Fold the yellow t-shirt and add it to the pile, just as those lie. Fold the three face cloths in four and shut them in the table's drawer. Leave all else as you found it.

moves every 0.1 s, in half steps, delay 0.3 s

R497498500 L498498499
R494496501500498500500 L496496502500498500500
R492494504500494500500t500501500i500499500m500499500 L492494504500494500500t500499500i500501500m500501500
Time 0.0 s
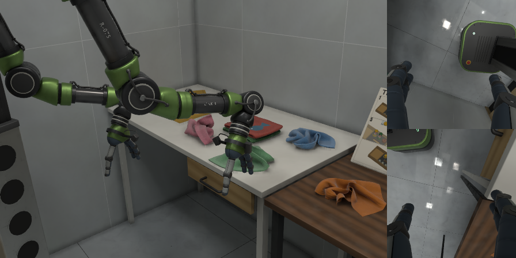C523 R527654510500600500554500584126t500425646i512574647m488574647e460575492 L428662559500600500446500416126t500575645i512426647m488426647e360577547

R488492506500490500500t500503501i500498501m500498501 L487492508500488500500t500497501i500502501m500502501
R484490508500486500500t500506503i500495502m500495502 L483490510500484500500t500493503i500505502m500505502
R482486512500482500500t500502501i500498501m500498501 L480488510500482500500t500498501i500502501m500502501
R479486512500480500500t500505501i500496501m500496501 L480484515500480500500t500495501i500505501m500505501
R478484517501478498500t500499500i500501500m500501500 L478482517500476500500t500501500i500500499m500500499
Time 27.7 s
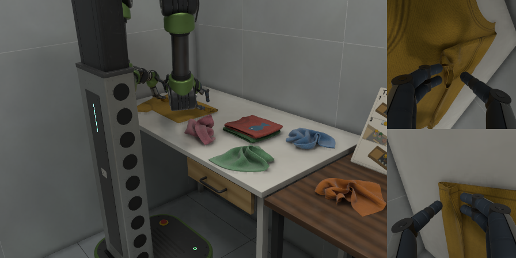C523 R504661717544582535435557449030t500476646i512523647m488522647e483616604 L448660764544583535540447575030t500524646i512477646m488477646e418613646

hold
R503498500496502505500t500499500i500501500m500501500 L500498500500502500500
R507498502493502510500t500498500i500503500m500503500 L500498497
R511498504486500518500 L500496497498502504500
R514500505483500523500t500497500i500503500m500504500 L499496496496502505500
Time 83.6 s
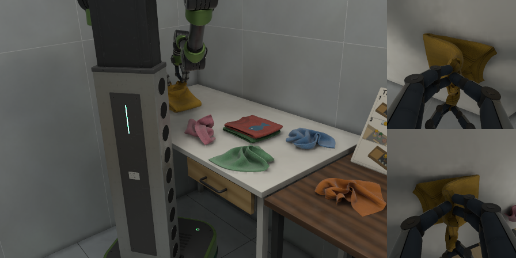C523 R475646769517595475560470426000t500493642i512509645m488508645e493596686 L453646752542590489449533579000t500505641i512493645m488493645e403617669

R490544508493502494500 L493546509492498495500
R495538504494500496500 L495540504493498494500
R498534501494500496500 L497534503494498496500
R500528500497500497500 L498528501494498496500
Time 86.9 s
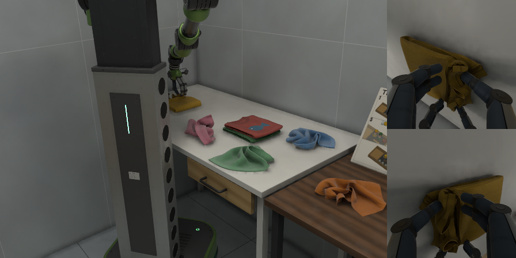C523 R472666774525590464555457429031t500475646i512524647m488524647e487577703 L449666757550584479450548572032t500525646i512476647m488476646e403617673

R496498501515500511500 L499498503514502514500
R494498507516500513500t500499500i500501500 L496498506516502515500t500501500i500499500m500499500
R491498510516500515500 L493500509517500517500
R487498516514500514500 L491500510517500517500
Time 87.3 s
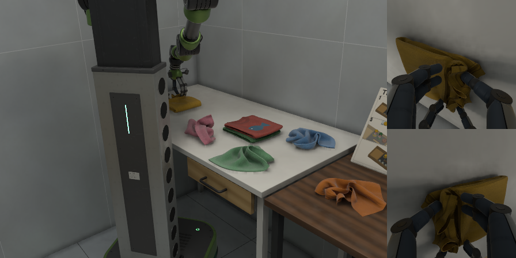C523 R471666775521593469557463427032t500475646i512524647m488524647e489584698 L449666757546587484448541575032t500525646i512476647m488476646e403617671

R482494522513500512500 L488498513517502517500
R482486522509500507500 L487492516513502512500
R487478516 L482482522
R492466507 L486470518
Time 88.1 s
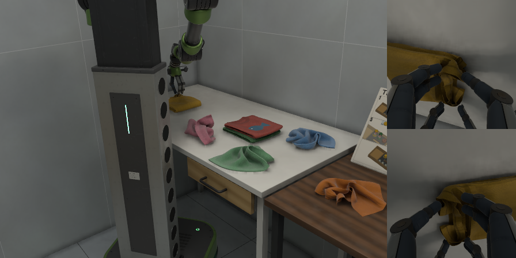C523 R467663781509598482560480423033t500474646i512525647m488524647e490589694 L444663763532595498444520580034t500526646i512475647m488475647e403617670

R500456496 L501452497
R500470496 L501466497
R501484497
hold
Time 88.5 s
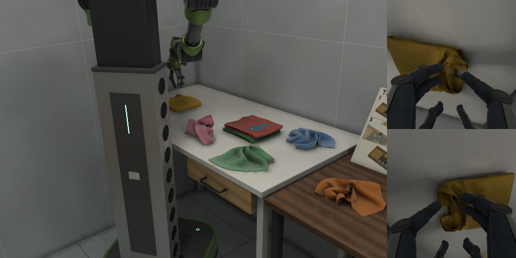C523 R467653781509598482560480423033t500474646i512525647m488524647e490590693 L444654763532595498444520580034t500526646i512475647m488475647e404617672

hold
hold
R507500491501498502500 L501498497503500503500i500499500m500499500
R516502485504498505500 L501498497505500507500t500501500
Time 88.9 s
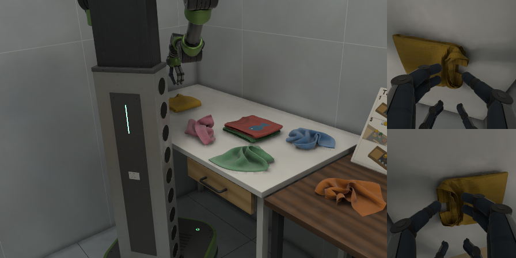C523 R466650781509598482560480423033t500474646i512525647m488524647e490590692 L444650763532595498444520580034t500526646i512475647m488475647e405617673

R525504476505494507500 L504498499507502508500
R531506469505492509500 L504498499509502512500t500501500i500499500m500499500
R537512462506490511500 L506500498509502514500t500501500i500499500m500499500
R541516457509490512500 L508502499511502517500t500502500i500498500m500498500
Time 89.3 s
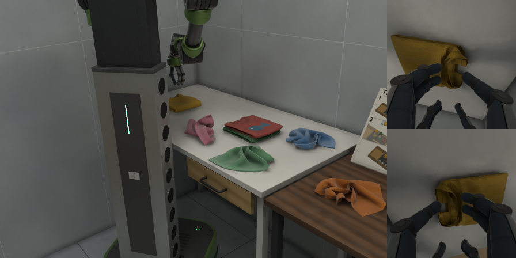C523 R468650780508598483561482423033t500474646i512525647m488524647e491591691 L444650763529596499444518581035t500527646i512475647m488475647e405617673

R544516451509488512500 L511502500513502518500
R542518448509488512500 L515502501514502520500t500502500i500498500m500498500
R540518447509490512500 L518504502514502520500
R539520445505492509500 L518506504513502518500t500501500i500498500m500498500
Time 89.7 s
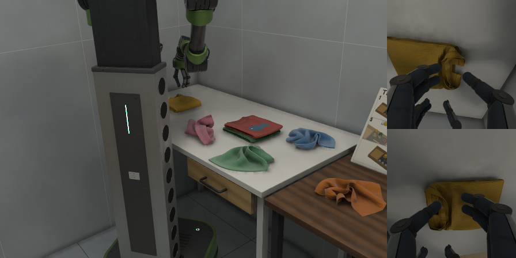C523 R474652773502599488567490426033t500474646i512525647m488524647e496599683 L445650764521598505444508582038t500528646i512473647m488473647e405617672

R538522441504494505500 L520508503513502518500t500501500
R534522438 L520508503513502518500t500502500i500498500m500498500
R529524436 L522510502514504520500
R527526436 L525512503513504518500t500501500
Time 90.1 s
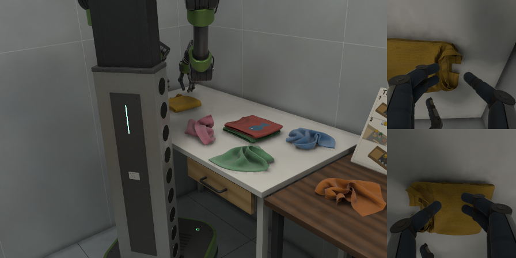C523 R482656764496600493572498430033t500474646i512525647m488524647e502607671 L448651765509599513445494583041t500530646i512471647m488471647e406617672

R521530447 L531518503509502514500
R515534460 L539528502
R510538477 L539540502
R506540487 L532548501
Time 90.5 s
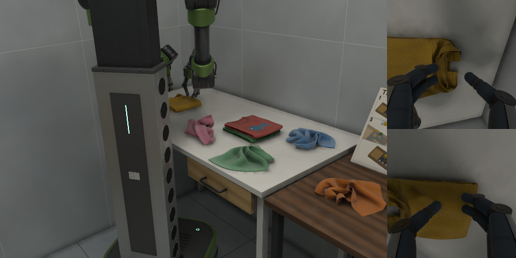C523 R487661752496600493572498431033t500474646i512525647m488524647e504612659 L452653766497598521448480583044t500531646i512470647m488470647e409616672

R502536493 L519546499
R499528496 L508542499
R499518496 L501532497
Rm500501500 L499526498
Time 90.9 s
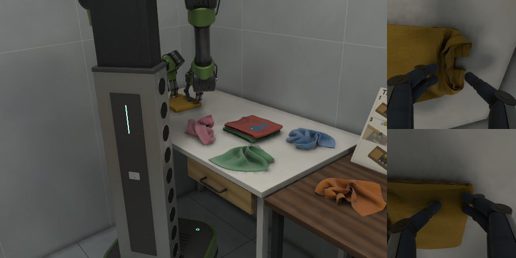C523 R489668748496600493572498431033t500474646i512524646m488524647e505614654 L458661766495597522448478583044t500531646i512470647m488470647e412616675

L496516501
Ri500501500 L492508507
L489502515
L486502518
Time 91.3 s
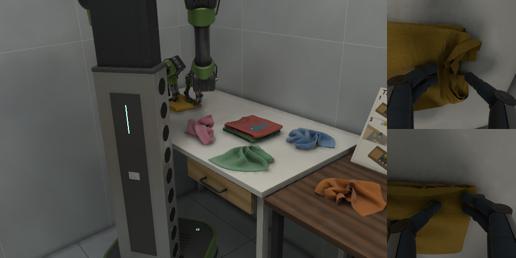C523 R489670748496600494572499431033t500474645i512524646m488525647e505614653 L459667766495597522448478583044t500531646i512470647m488470647e412615675

Ri500501501 L482500522
L479500525
L476500528
L473502531
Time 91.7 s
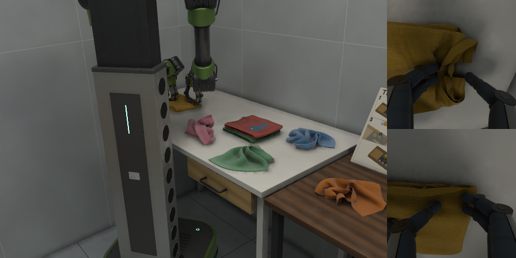C523 R489670749496600494572499431033t500474645i512525646m488525646e505614653 L457668769495597522448479583044t500531646i512470647m488470647e412615676

L472504534i500503499
L470504535
Rm500502501 L470504535i500506499
L472504534i500509499
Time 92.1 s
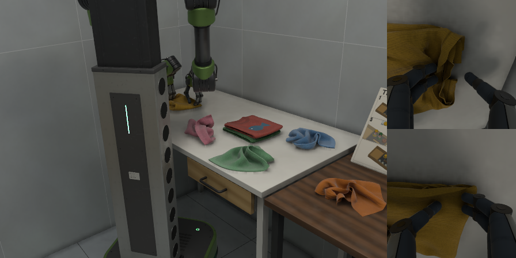C523 R489670749496600494572499431033t500474645i512525647m488524646e505614653 L453668774496597522448479583046t500531646i512466647m488470647e412615678

Rm500503501 L476502526i500512498
L479500519i500516498
R502508495497500499500t500504500 L483492513i500519498
R504508494t500506499i500504501 L486482509i500522497
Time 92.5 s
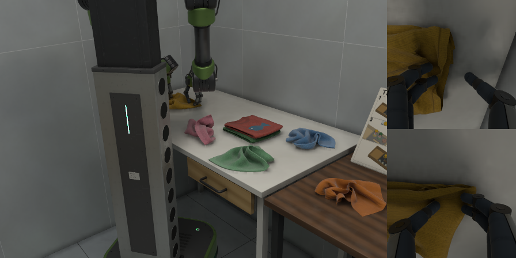C523 R489670749495600494572499431035t500471646i512523646m488524646e505614653 L448668780496598522448479583050t500531646i512459647m488470647e413614681

Rt500507499i500505501 L489470506i500524497
Rt500508498i500506501 L490462502i500526496
Rt500505499i500502501m500499500 L490460502i500527495
Rt500508498i500498500m500496499 L490460502i500528494
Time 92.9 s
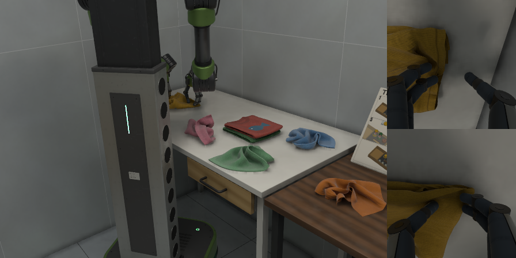C523 R488670749495600494573500431038t500469646i512522646m488525647e505614654 L446667782496598522447480583050t500531646i512459647m488470647e413614682

Rt500513497i500494499m500493498 L490464502i500529493
Rt500521495i500490497m500489497 L492472501i500530493
Rt500527492i500488496m500487496 L494482500i500531492
Rt500525493i500492497m500491497 L494490500i500532491
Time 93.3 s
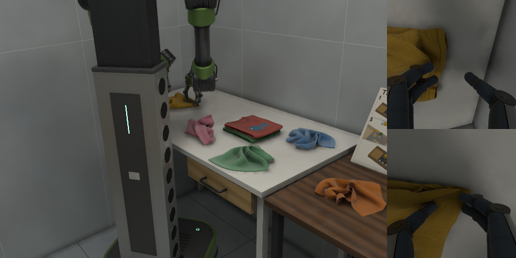C523 R488670749495600494573500431039t500465646i512521646m488523646e505614654 L446660783496597522447479583048t500531646i512462648m488470647e412614682

Rt500515496i500496499m500495499 Li500512497
Rt500502501i500499502m500498501 Li500487504
Rt500497502i500501502m500500501 Li500481506
Rt500497502i500502502m500501501 Li500484504
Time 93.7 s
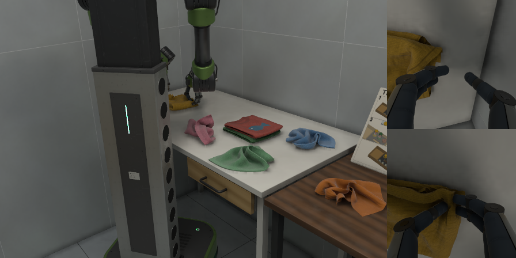C523 R489671748495600493573499431007t500487641i512510642m488512643e505614653 L445657783496597522448479583034t500531646i512490641m488470647e412614682

Rt500497502i500502502m500501501
Rt500497502
Rt500497502i500503502m500501501
Rt500497502
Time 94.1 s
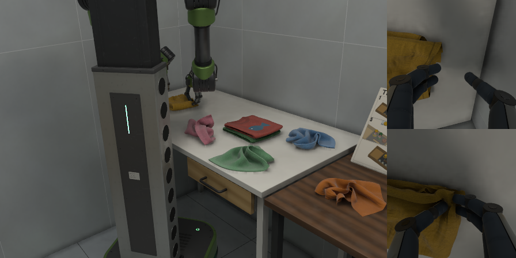C523 R489670748496600493572498431009t500485642i512510644m488513645e505614653 L445657783495597522448479583043t500531646i512473646m488470647e412614682

Rt500497502m500501501
hold
Rt500497501
R499502498t500495501i500505501m500503500
Rt500496501i500506501
Rt500488501i500516501m500513500
R499500498t500495501i500509501m500505500
Rt500486501i500517501m500513500 L499498498
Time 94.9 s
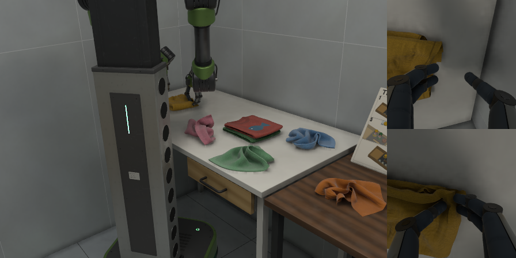C523 R489670748496600493572498431013t500483644i512512645m488515646e505614653 L445657783495597522448479583044t500531646i512471647m488470647e412614682

R499498498t500487501i500514501m500508500
R499496498t500486501m500506501
R499494498t500489500i500503500m500503500
R499484498t500493500i500499500m500501500
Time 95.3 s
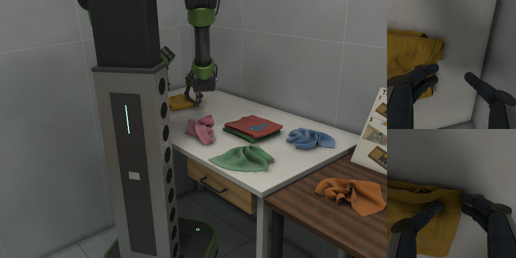C523 R489670748496600493573498431035t500474645i512526646m488526646e505614653 L445657783495597522448479583044t500531646i512471647m488470647e412614682

R499474498t500494500i500499500m500502500
R502460495m500502500
R503452492t500501500i500502500m500503500
R508448486502498499500t500504500
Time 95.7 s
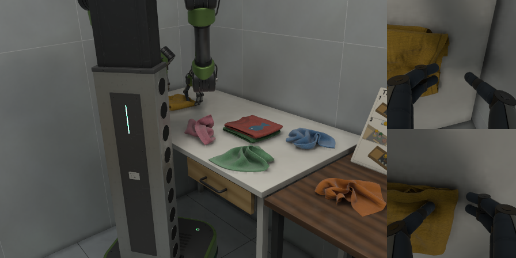C523 R489668748496600493572498431052t500462645i512532647m488531646e505614653 L445657783495597522448479583044t500531646i512471647m488470647e412614682

R510450481504494499500t500503500i500503500m500503500
R515456471504490499500t500502500
R520460463506488498500t500499500i500503500m500503500
R525464452505488496500i500502500
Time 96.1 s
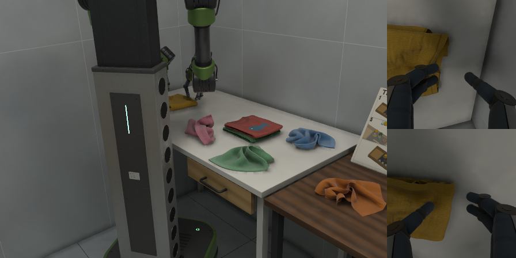C523 R490660747496600494573498432054t500462645i512534647m488533646e505614652 L445657783495597522448479583044t500531646i512471647m488470647e412614682

R528466444505488496500i500502500m500502500
R530474437503490497500t500499500m500502500
R531480435504490499500t500499500i500502500
R528486443504492499500
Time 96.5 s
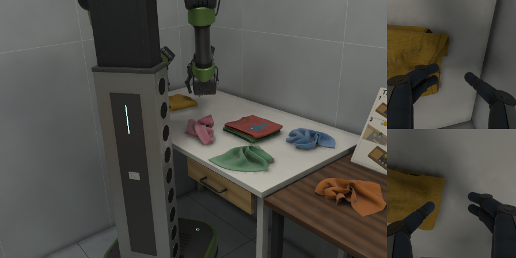C523 R494653740498600497578500437057t500462645i512536647m488536646e505615647 L445657783495597522448479583044t500531646i512471647m488470647e412614682

R523492453504494499500
R513496472
R505500485
R500500496
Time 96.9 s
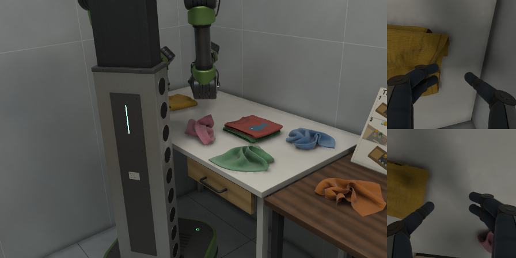C523 R499649729499600500581500442059t500462645i512538646m488537646e506617637 L445657783495597522448479583044t500531646i512471647m488470647e412614682

hold
hold
R494498502t500498500i500501500m500502500 L497496497500502500500
R492498507500502500500t500496500i500503500m500504500 L493494494
R487500511500506500500 L491494493499504498500
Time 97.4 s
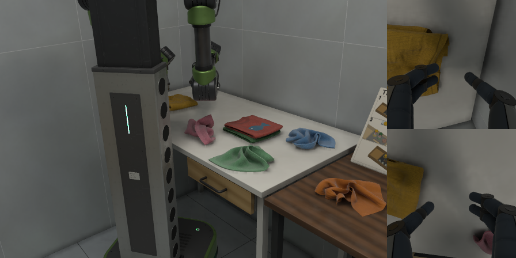C523 R500649727500600500582500442059t500462645i512538646m488537646e505617634 L445657783495597522448479583044t500531646i512471647m488470647e412614682

R483500517500508500500t500496500i500504500m500504500 L488492490497506499500
R478500521500510500500t500497500i500504500m500504500 L485490489497508497500
R475500524500510500500t500496500i500504500m500504500 L482488487497508497500
R471502526500512500500t500495500i500506500m500505500 L482488486497510497500
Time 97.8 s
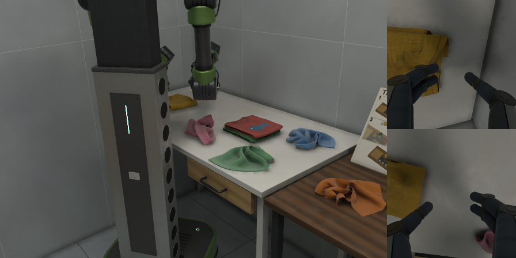C523 R500649728500600500581500442063t500459645i512539646m488540646e505617635 L444657782496597522449479583044t500531646i512471647m488470647e411614681

R468504529500514500500i500504500m500503500 L481486484497510497500
R467506532502514499500t500494500i500506500m500506500 L479484484497510497500
R465506532502514499500t500497500i500503500m500504500 L479486484497512497500
R465506532500514500500t500493500i500507500m500508500 L479486484496512495500
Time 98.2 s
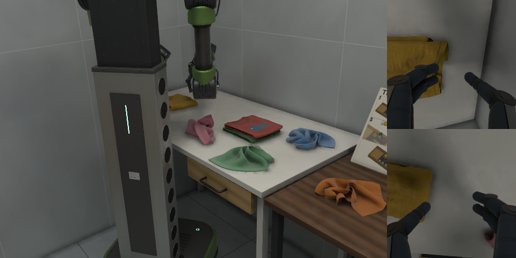C523 R495650732500600500577500436073t500454645i512544647m488545646e505617638 L441655780499598520454482587044t500531646i512470647m488470647e409615679

R467506532500514500500t500497500i500504500m500504500 L479486484496512495500
R467508532500514500500t500492500i500508500m500508500 L478486482497510497500
R468510529503516501500t500496500i500504500m500503500 L478486482497510497500
R468510529502516499500t500492500i500508500m500508500 L479484484497510497500
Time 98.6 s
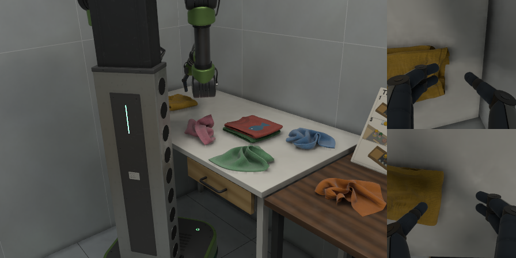C523 R489651739500600500571500429084t500449645i512550647m488550647e504616642 L438652778502598518460485590044t500531646i512470647m488470647e407616675

R468510527500514500500t500496500i500504500m500504500 L479486484496512495500
R466510530500512500500t500492500i500508500m500508500 L481486484494512496500
R468512529501512502500t500496500i500504500m500504500 L481486484497510497500
R468514527503510501500t500494500i500507500m500507500 L481486484497510497500
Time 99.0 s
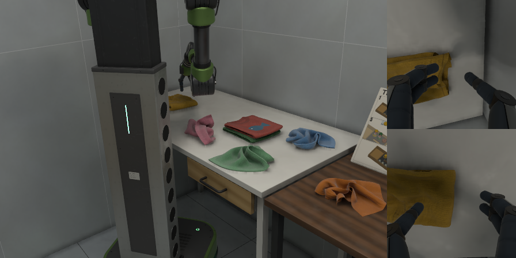C523 R483653744500600500564500423098t500442645i512557647m488557647e503615647 L434650775506599515465487593044t500531646i512470647m488470647e404617672

R469516527502508499500i500504500m500504500 L481488484497510497500
R469518525502508499500t500494500i500506500m500506500 L484488487497508497500
R469520527500508500500 L487490488497506497500
R472522523500506500500t500496500i500504500m500504500 L488492492497506499500
